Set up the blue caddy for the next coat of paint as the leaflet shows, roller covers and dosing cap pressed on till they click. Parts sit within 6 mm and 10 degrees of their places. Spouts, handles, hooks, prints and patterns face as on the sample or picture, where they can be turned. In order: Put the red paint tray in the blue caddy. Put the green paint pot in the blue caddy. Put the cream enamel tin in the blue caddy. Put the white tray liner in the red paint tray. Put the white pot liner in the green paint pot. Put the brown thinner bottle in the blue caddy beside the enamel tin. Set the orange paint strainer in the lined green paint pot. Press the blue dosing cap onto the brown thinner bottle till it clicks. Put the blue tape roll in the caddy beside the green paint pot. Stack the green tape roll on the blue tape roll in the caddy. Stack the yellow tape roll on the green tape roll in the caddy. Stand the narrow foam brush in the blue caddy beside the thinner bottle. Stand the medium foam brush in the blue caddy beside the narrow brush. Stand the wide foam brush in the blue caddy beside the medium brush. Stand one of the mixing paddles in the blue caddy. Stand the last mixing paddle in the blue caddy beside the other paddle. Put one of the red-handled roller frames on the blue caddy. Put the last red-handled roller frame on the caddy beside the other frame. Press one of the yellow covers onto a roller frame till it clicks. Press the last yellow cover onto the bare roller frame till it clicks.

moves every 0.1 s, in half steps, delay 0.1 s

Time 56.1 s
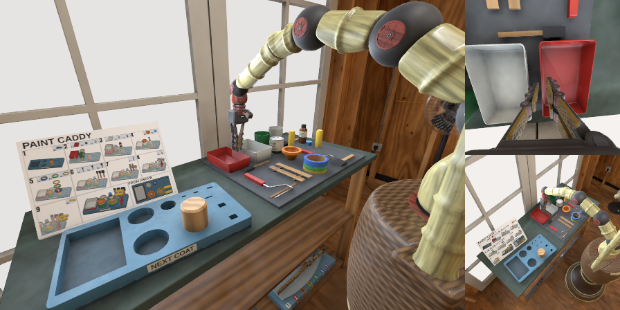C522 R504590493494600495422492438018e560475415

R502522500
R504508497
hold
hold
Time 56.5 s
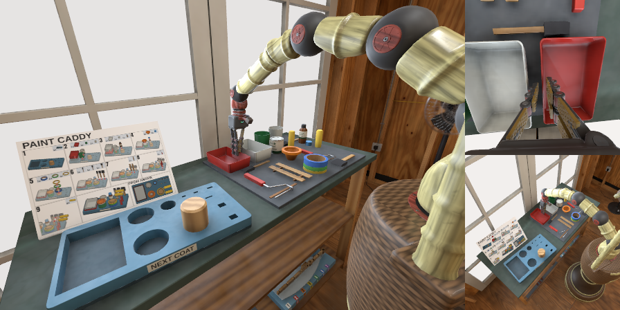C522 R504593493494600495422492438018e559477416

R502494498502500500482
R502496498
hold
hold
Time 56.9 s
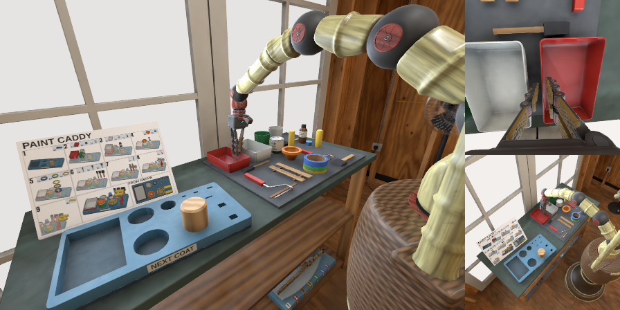C522 R504593492494600496422493438014e559476415

R504496499
hold
hold
hold
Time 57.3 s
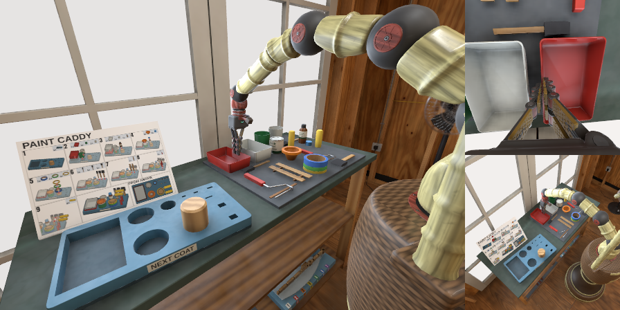C522 R504593493494600496422493438002e559476416

hold
hold
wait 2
R502480498
R500464492
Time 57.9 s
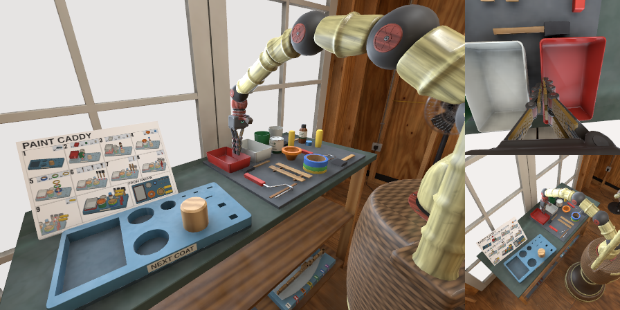C522 R504593493494600496422493438002e559476416

R489448474500502502500
R478440449
R463436428
R456434415
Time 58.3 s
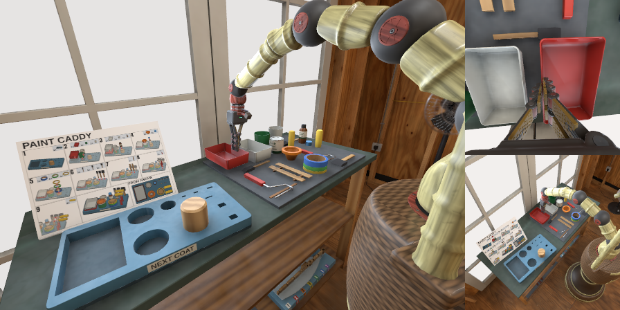C522 R500584486493600496421493439002e559466409

R451438408498502500500
R453438407
R454440405498502500500
R458442402498502500500
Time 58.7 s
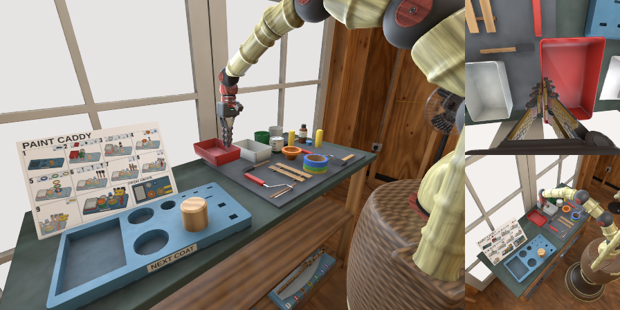C522 R490572469493600497421493440002e556454397

R463446397
R471450394498502500500
R480460390498502500500
R489470384498502500500
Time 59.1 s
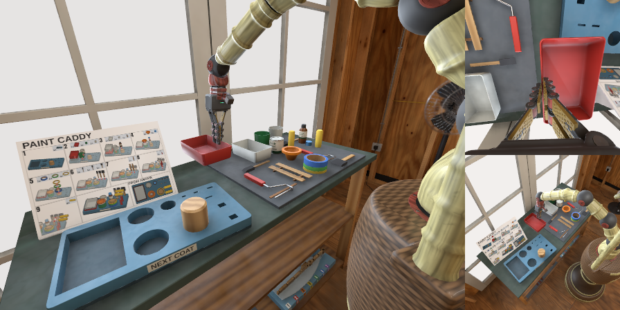C522 R483562448493600497420493441002e556444383

R496484380
R496492380498502500500
R485496385
R467496388498502500500
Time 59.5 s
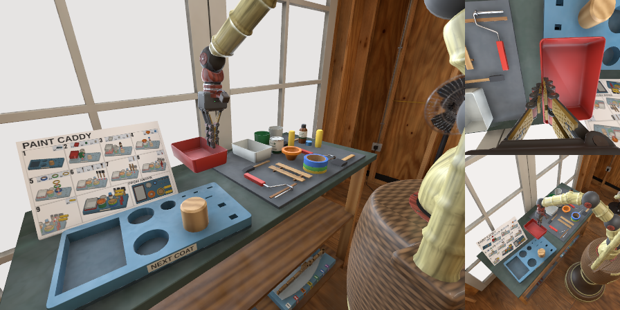C522 R481560425493600497419493442002e558436371

R445496399498502500500
R427498411
R411498424498502500500
R403500434
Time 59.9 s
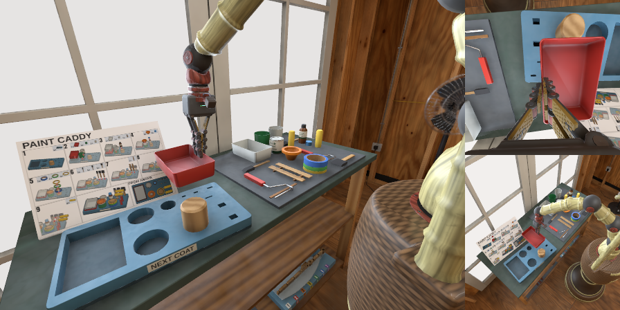C522 R471560407494600497418493443002e554436365

R405506433498502502500
R412516426498502502500
R422524418498502502500
R429530412498502502500
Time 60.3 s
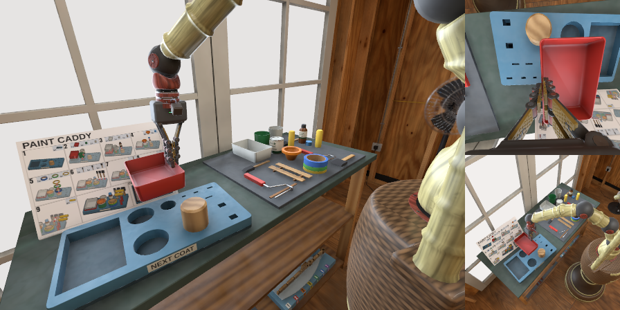C522 R450563392495600496417494444002e539445359

R437538409499502504500
R443542407
R447546407498502502500
R449546406
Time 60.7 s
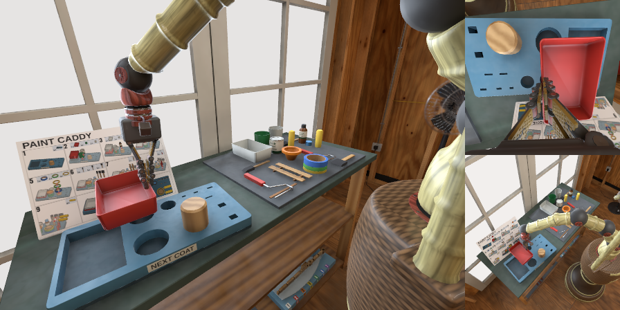C522 R437572374494600496417493445002e530453351

R454544411498502502500
R460536422
R472524442500502502500
R482514463
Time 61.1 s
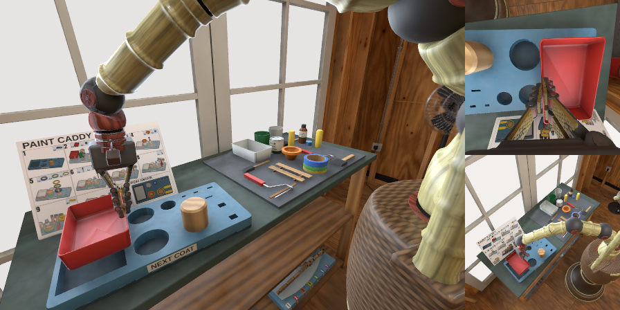C522 R427581357494600496416493446002e523461344

R492506479
R496500491498500502500
R501498496
hold
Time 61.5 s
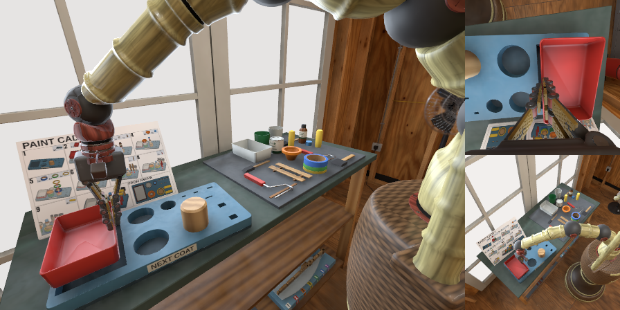C522 R425583354493600496416492447002e522462343

hold
hold
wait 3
R505502505
R508510509
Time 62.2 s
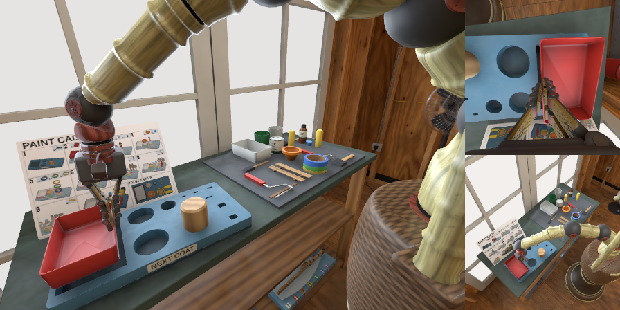C522 R425583354493600496416492447002e522462343

R510518508
R507524503
R504530499500500502500
R502536498
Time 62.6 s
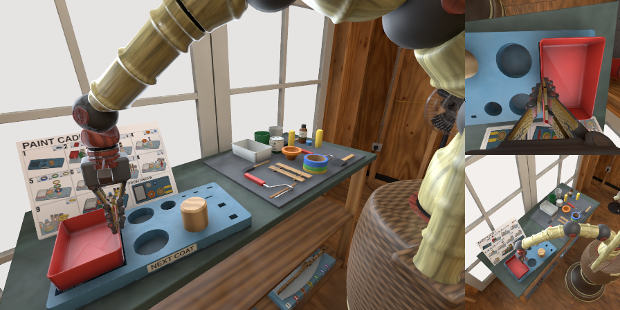C522 R426588355493600496416492447002e521464344

R502528498
R502518500
R504504499
hold
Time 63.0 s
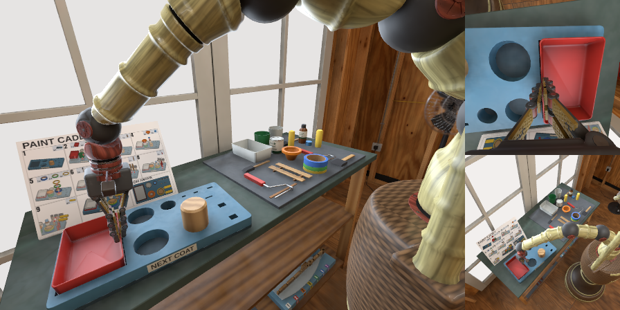C522 R425594355493600496416492447002e519467344

R504496497
hold
hold
hold
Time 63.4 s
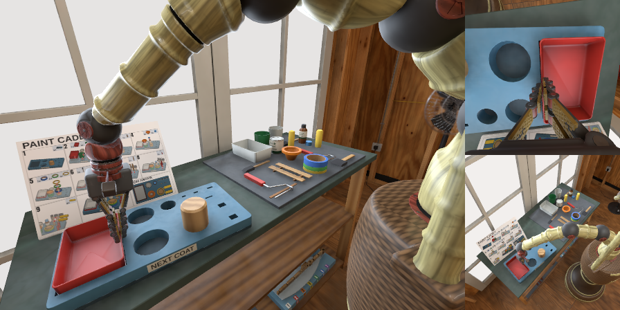C522 R425594355493600496416492447002e519467344

R502496500500500500510
R504496499500500500509
hold
hold
hold
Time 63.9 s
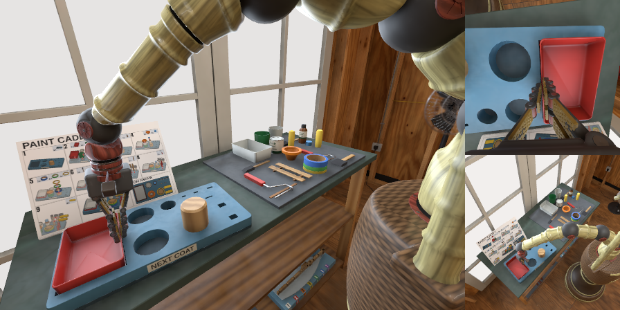C522 R426594355493600496416492447010e519467344

hold
hold
hold
R502482500
R504468501
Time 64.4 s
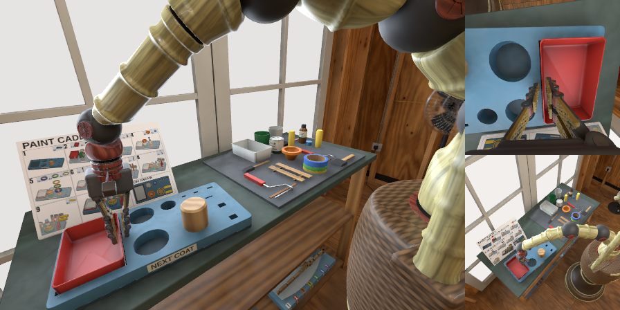C522 R426593355493600496416492447015e519467344

R508456509
R518458521502502500540
R532468549502504502540
R547482574504508499540
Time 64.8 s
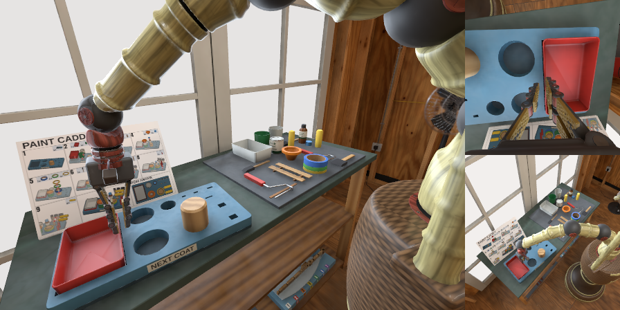C522 R428586359492600497415492448015e523461346

R560492594504510499540
R562492598504510499540
R564492597504508499540
R564488597506508499540
